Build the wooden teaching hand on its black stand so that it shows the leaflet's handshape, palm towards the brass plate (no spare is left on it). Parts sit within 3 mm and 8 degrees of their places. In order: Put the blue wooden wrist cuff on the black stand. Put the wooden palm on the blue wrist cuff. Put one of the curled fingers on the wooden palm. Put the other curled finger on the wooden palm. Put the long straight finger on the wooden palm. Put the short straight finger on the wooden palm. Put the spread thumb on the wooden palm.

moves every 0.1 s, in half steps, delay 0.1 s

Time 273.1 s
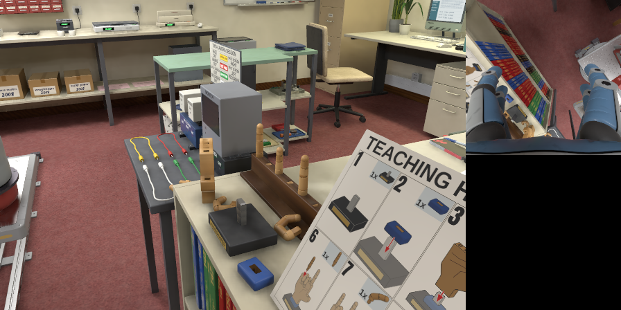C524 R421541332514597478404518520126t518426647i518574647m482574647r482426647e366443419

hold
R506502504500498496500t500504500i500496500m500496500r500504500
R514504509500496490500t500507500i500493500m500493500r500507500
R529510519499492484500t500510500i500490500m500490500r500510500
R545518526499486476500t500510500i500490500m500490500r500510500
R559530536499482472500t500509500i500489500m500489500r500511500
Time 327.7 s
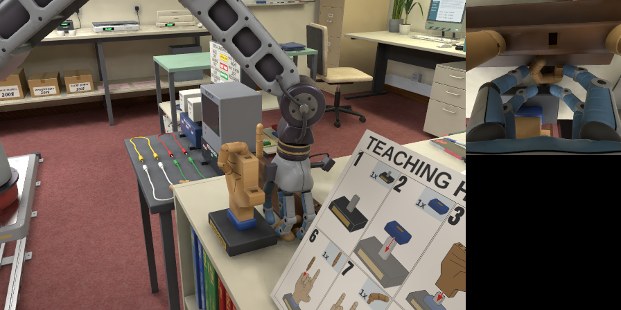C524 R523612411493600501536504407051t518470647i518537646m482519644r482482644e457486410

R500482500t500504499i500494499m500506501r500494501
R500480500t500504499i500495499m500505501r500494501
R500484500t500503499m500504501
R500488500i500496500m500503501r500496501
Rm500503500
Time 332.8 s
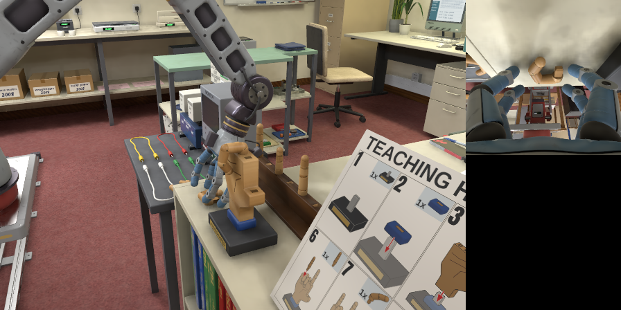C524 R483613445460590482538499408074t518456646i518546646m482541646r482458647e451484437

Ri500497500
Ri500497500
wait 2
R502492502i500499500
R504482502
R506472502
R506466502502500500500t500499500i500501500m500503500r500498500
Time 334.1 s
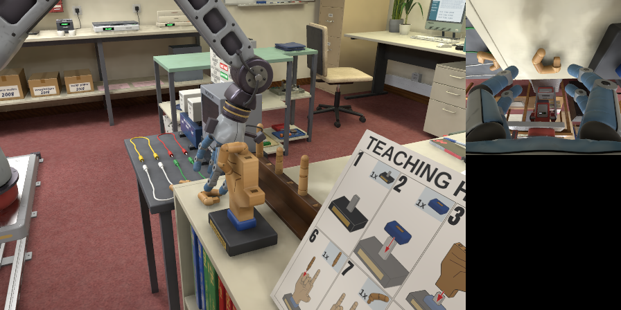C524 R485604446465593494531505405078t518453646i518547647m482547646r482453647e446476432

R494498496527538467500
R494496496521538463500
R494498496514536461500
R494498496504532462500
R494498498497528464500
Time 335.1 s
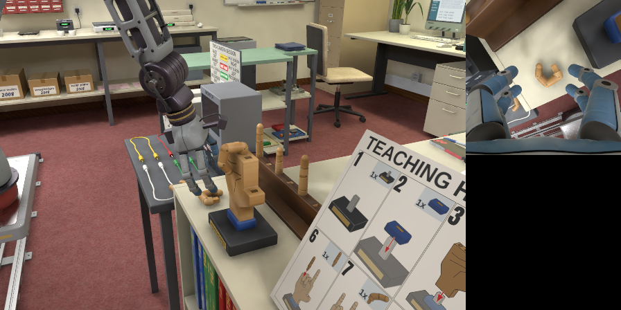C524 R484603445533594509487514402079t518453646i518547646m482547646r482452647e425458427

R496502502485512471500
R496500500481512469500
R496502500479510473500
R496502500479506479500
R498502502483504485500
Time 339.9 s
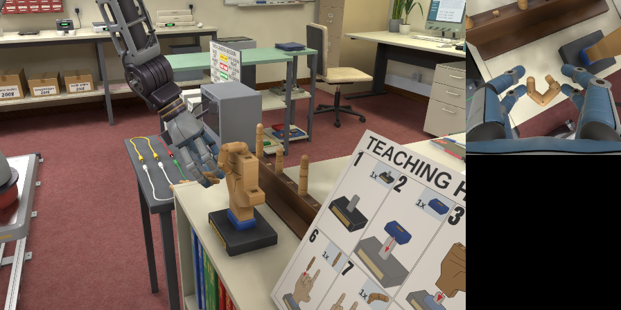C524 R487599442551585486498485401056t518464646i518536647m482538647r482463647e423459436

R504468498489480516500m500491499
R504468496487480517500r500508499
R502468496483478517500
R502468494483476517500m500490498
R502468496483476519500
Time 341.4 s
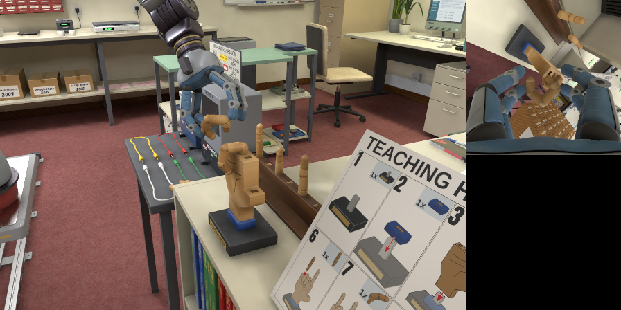C524 R492564426539576447581445481056t518464646i518536647m482537647r482462647e408451429

R512510455458458494500
R509518464464464491500r500512498
R505522476472474491500m500488498
R504520488482482495500
R502512494490488496500r500513498
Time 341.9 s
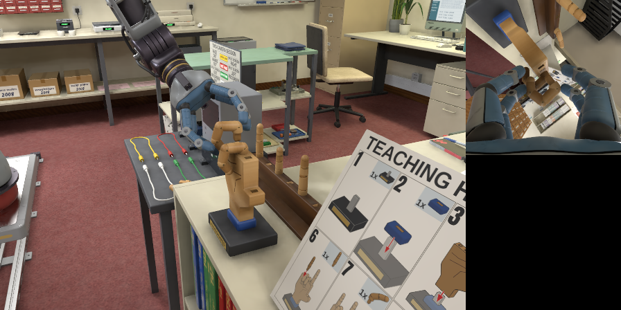C524 R496567416561554442577442526056t518464646i518536647m482537647r482463647e413453431

hold
R500502500m500487498
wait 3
R500502500r500514498
R500504500
R500508500498502500500m500486497
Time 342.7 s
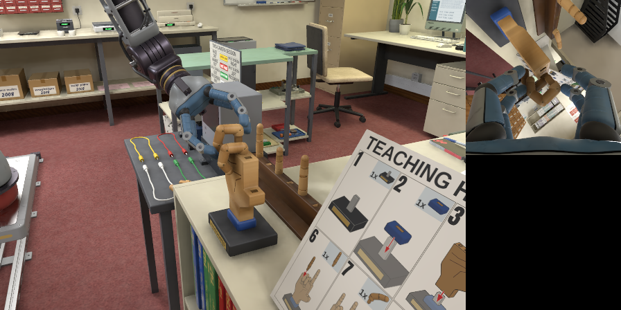C524 R496569416563552442575442531056t518464646i518536647m482537647r482463647e415454432

R500510500
R500512500
R500512500r500515497
R500514500
R500516500m500486498
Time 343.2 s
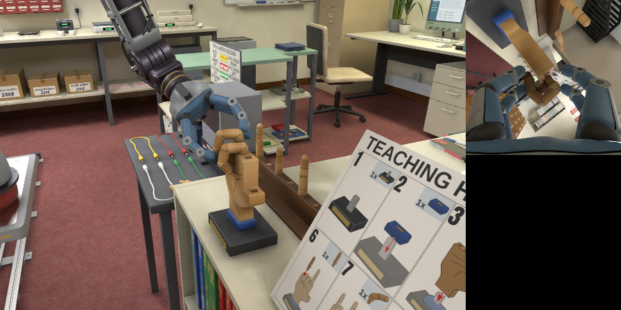C524 R496571416563551441575442530056t518464646i518536647m482537646r482463647e418456433

R500516500m500485498
R500516500
R500510500
R500506500r500515497
hold
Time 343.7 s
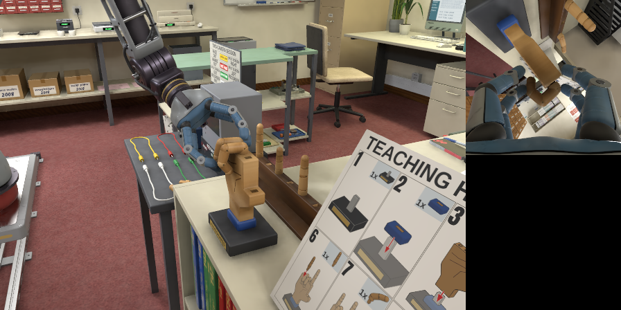C524 R496575416563551441575442530056t518464646i518536647m482538646r482463646e421458435

Rm500484497
hold
Rm500483497
hold
Rr500516497
Rt500498500i500502500m500485498r500514498
Rt500494500i500506500m500489498r500510498
Rt500491500i500509500m500493499r500505499
Rt500491500i500509500m500496500r500502500
Rm500498500r500501500
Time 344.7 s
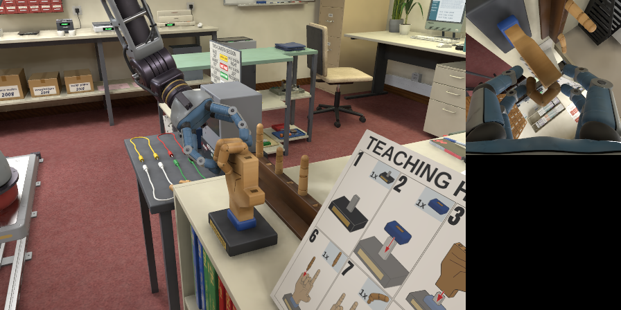C524 R496575416563551441575442530065t518459646i518540647m482537646r482462646e421458435

Rm500499500r500501500
Rm500501500r500499500
Rm500502500r500498500
Rm500504500r500496500
Rm500505500r500495500
Rm500506500r500495500
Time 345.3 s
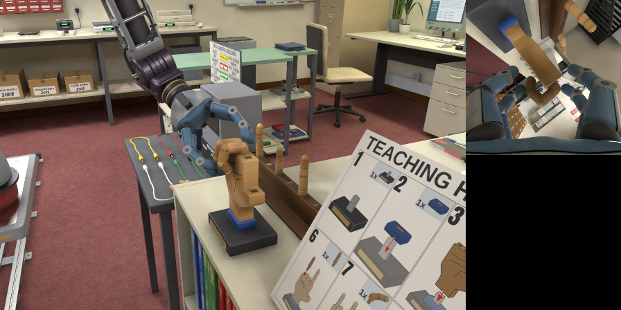C524 R496575416563551441575442530076t518454646i518546647m482540647r482460647e421458435

Rm500505500r500496500
hold
hold
R496492502
R492484506
R488474510
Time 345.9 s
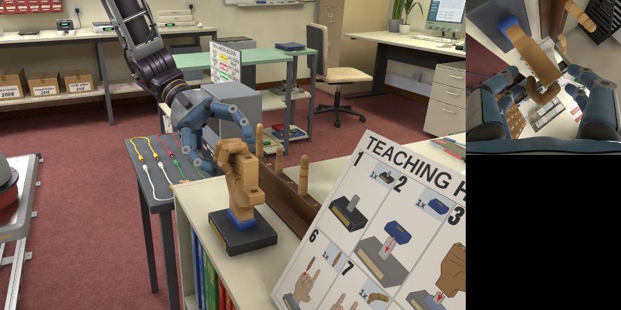C524 R496575416563551441576442530077t518454646i518546647m482546647r482454647e420457435

R488468512t500502500i500498500m500498500r500502500
R490466512506506502500t500506500i500495500m500495500r500505500
R498470510512514504500t500509500i500491500m500491500r500509500
R510472510520522505500t500511500i500489500m500489500r500511500
R522474509530532507500t500511500i500488500m500488500r500512500
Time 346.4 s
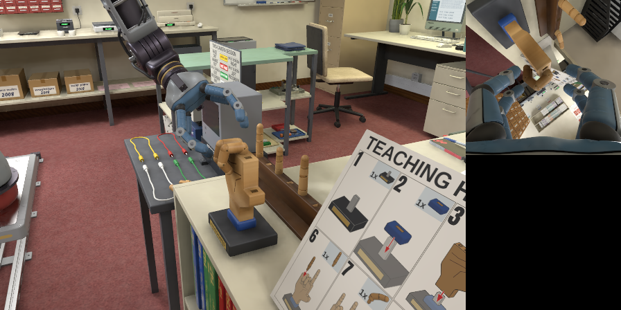C524 R493567419560555441577442524068t518459646i518542647m482542647r482458647e412453432

R534474511540540504500t500511500i500488500m500488500r500512500
R546478510546546502500t500501500i500498500m500498500r500502500
R552484510548548500500t500505499i500492498m500492498r500508498
R554492510550548496500t500502500i500498500m500498500r500502500
R554498508550548488500t500504500i500495500m500495500r500505500
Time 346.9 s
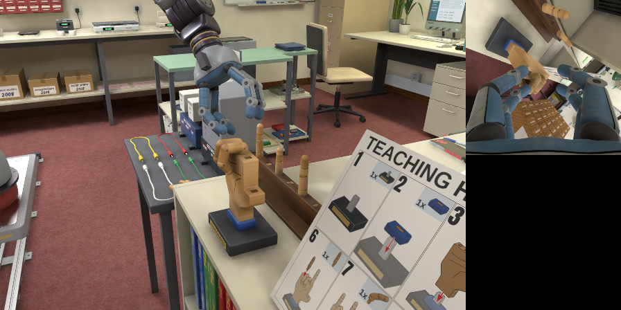C524 R504562422534580450577446466042t518470646i518529646m482528646r482472646e415453427

R552504506547548484500t500500501i500500501m500500501r500499501
R552510506545548480500t500505499i500493499m500493499r500507499
R550512504543548476500t500501500i500499500m500499500r500501500
R548518504541548472500t500502499i500497499m500497499r500503499
R546522504539548470500t500500501i500501501m500502501r500498501
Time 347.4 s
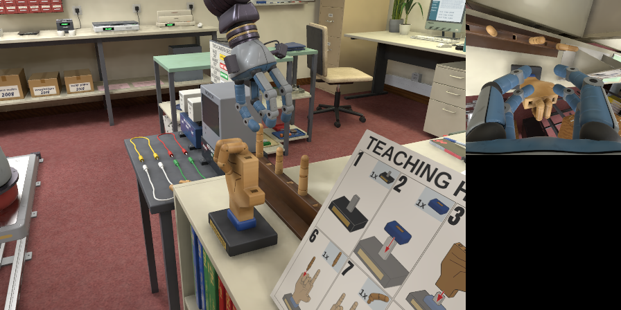C524 R517564425530591471546459421033t518475646i518524646m482523646r482476646e421456423

R540530504537546467500
R536534501531546463500
R526530501523538467500
R516528503517530473500
R512526502513526475500
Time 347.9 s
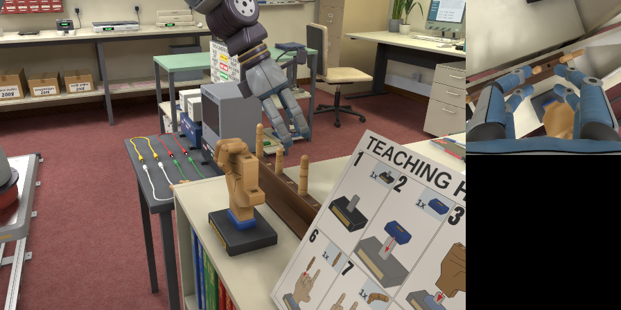C524 R528571426548586482498481402034t518475647i518525647m482525647r482475647e426458422

R512526502511526478500
R510524502511526478500
R510524502509524476500
R508524502507522478500
R506518502507518482500
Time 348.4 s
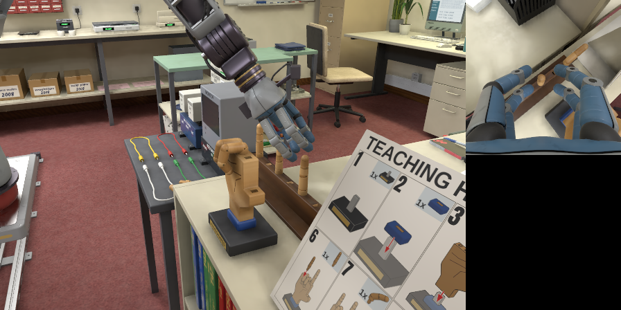C524 R531578426561576477472494404034t518475647i518525647m482525647r482475647e430461424

R504514502505514486500
hold
hold
hold
hold
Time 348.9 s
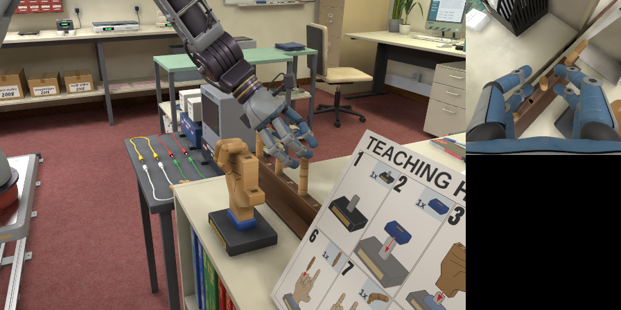C524 R532580426566571474462501408034t518475647i518525647m482525647r482475647e433464427

R502508498
R506516498
R510526496498500500500
R512532496t500503500i500497500m500497500r500502500
R512534496t500503499i500496499m500497499r500503499
R510528496500502500500t500506498i500491497m500491497r500509497
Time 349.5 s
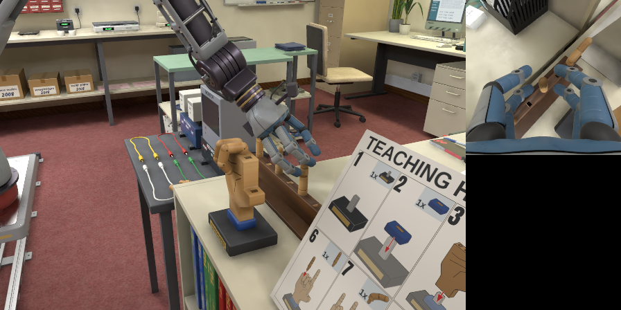C524 R534586425566571473462500407033t518475647i518524647m482525647r482475647e437467427

R506518496t500501500i500499500m500498500r500503500
R504510498t500503499i500496499m500495499r500504499
Rt500499501i500503501m500502501r500498501
hold
Rr500498501
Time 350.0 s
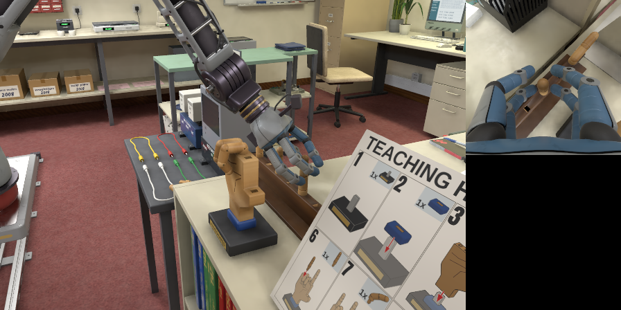C524 R536590425565571473461500408023t518480646i518519646m482519646r482480646e441470428

Rt500502501i500497501m500498501r500502501
Rt500505500m500496500r500504500
Rt500505500i500496500m500496500r500505500
Rt500506500i500495500m500495500r500505500
Rt500505500i500494500m500495500r500505500
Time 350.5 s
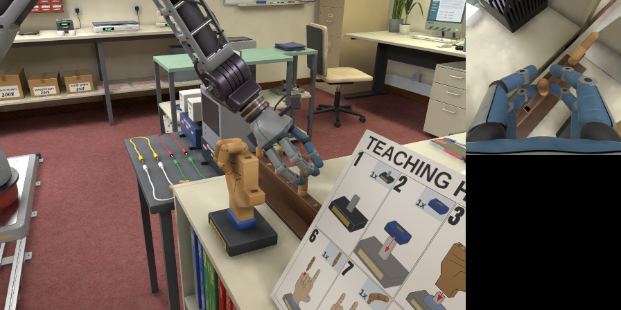C524 R536590425565571473461500408018t518483647i518518647m482517646r482483646e441470428

Rt500505500r500505500
Rt500506500i500494500m500500499r500500499
Rt500505500i500494500m500501500r500500499
Rt500505500i500494500
Rt500505500i500494500
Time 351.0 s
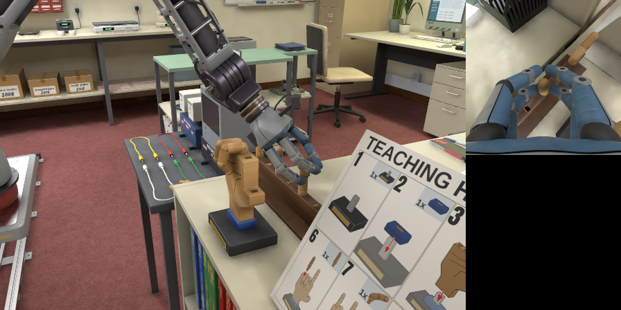C524 R536590425565571473461500408002t518492647i518510647m482517647r482484646e441470428

Rt500502499i500497498m500496499r500503499
Rt500505497i500493496m500491497r500508497
R500496500t500504497
R500490500t500502499i500497498m500495498r500504499
R500482500r500504499
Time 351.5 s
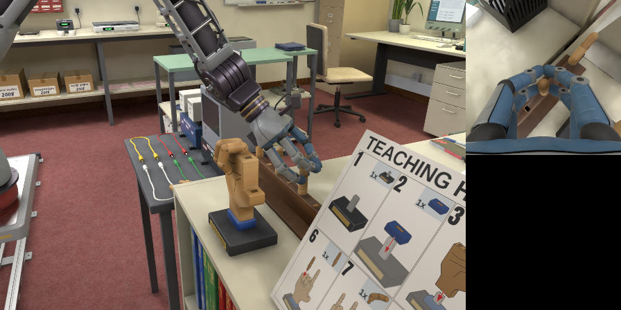C524 R536589425565571473461500408000t518494646i518507646m482515646r482485646e440469428

R500474500
R500470500t500502499
R500476500
R500488500
R502494500
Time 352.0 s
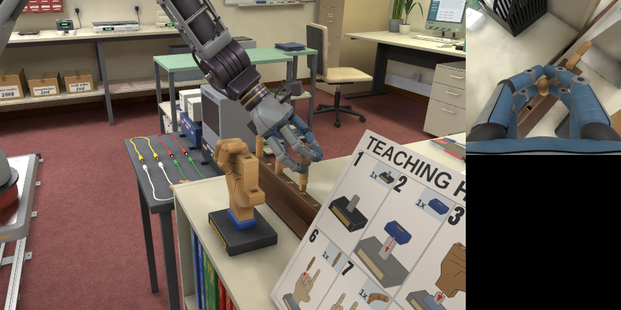C524 R536583425565571473461500408000t518494646i518507646m482515646r482484646e437467427

hold
R500500500
hold
R498494500
R498482500
R498466498
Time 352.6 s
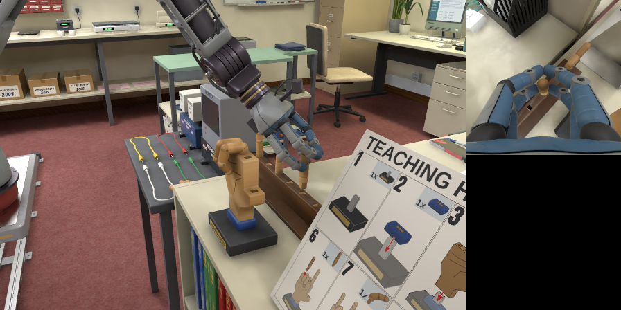C524 R536581425565571473461500408000t518494646i518507646m482515646r482484646e435465426

R496450494
R488430490
R481416485
R473412479
R463416471
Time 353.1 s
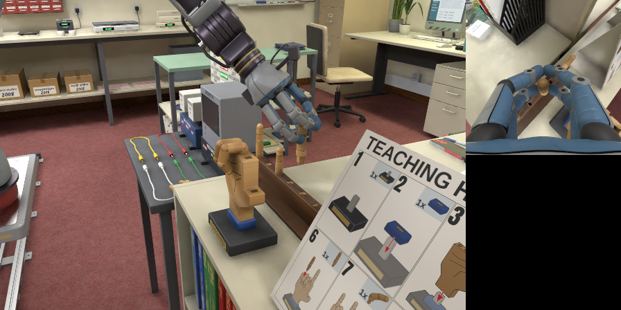C524 R533565422566570473461500408000t518494646i518507646m482515646r482484646e426458423

R453426464
R444438454
R436456450
R432476449
R438498450
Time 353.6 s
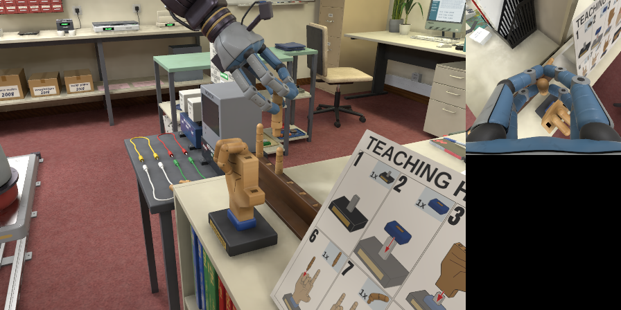C524 R518548411566570473461501408000t518494646i518507646m482515646r482484646e404448416

R448512458
R461518472
R475520483
R488516490
hold
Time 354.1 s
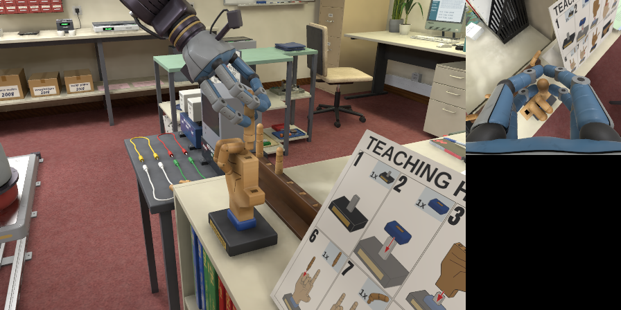C524 R507551402566571473461500408000t518494646i518507646m482515646r482484646e395445413

R498502498
hold
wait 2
R500502500
R502504500500502500500
R502508500
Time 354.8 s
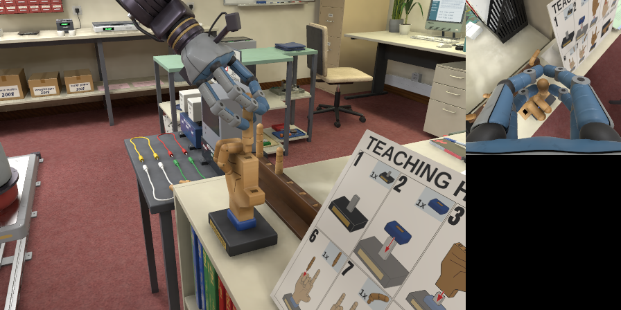C524 R507552402565571473461500408000t518494646i518507646m482515646r482484646e395445413

R500510502
R500512502
R500512500
R500514500
R500514500
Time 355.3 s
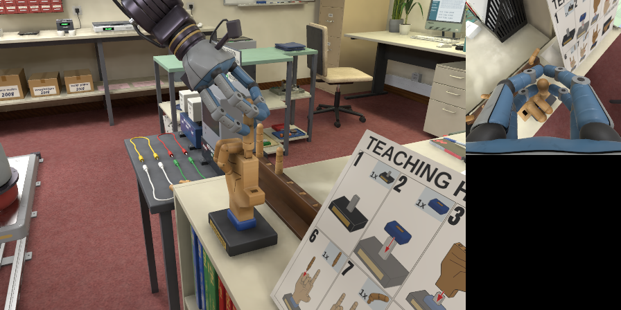C524 R507555402565571472460500408000t518494646i518507646m482515646r482484646e398446413

R500516500
R500516500
R500512500
R500506500
hold
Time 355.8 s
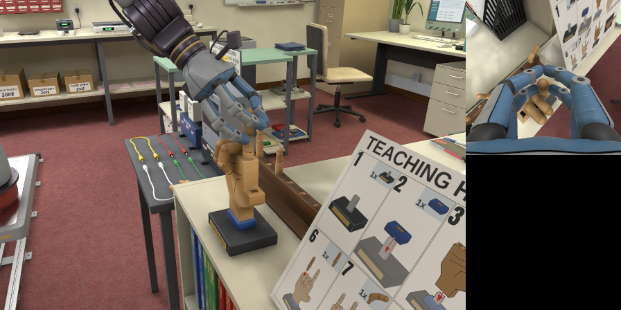C524 R507559402565571472460500408000t518494646i518507646m482515646r482484646e401447413

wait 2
Rt500500499i500498499m500497499r500503499
Rt500493500i500506500m500502499r500499499
Rt500486501i500514501m500506500r500494500
Rt500484501i500516501m500508500r500493500
Rm500507501r500493501
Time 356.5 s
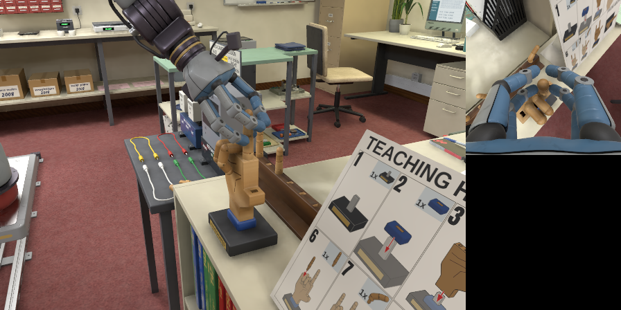C524 R507559402565571472460500408014t518485646i518514646m482518646r482482646e401447413

hold
hold
hold
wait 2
R496492502
R494484502
